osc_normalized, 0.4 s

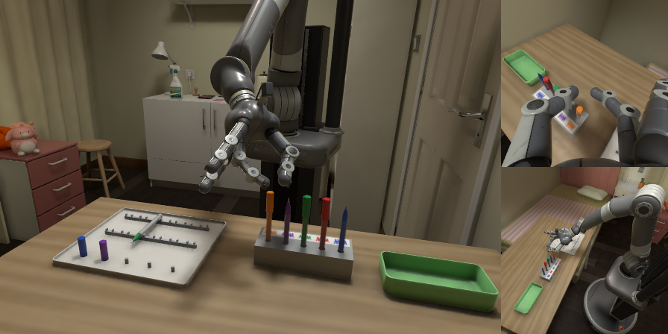R 589 201 192, 53 61 -58, 78 -63 5, 21, tips 0 -23 176, 30 122 159, 0 21 178, -30 123 159. Camera 1128 422 406, -85 -42 -32, -45 89 2

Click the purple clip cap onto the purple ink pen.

[0.224, -0.481, -0.127, 0.009, 0.005, -0.422, 0.73, 0.000, 0.000, 0.000, 0.000, 0.000, 0.000, 0.000, 0.000, 0.000, 0.000, 0.000, 0.000]
